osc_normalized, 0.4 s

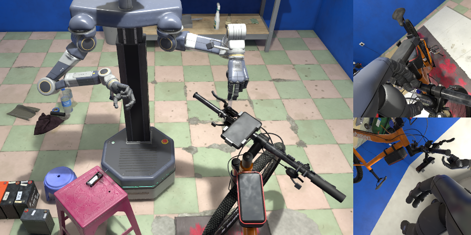R 407 -14 981, 100 -9 1, 9 100 0, 31, tips 15 23 124, 24 70 126, 7 70 125, -10 40 66, -21 39 59. L 527 438 1137, 0 0 -100, -100 0 0, 26, tips 14 -26 124, 24 -67 126, 6 -67 125, -10 -41 60, -22 -40 55. Camera 1557 160 1933, -75 5 -66, 5 100 2

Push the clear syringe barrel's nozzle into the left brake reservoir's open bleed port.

[0.000, 0.000, 0.000, 0.000, 0.000, 0.000, 0.34, 0.000, 0.000, 0.000, 0.000, 0.000, 0.000, 0.000, 0.000, 0.000, 0.000, 0.000, 0.000, 0.000, 0.000, 0.000, 0.000, -0.001, 0.045, 0.000, 0.000, 0.000, 0.45, 0.000, 0.000, 0.000, 0.000, 0.000, 0.000, 0.000, 0.000, 0.000, 0.001, -0.002, 0.013, 0.001, 0.001, 0.006]
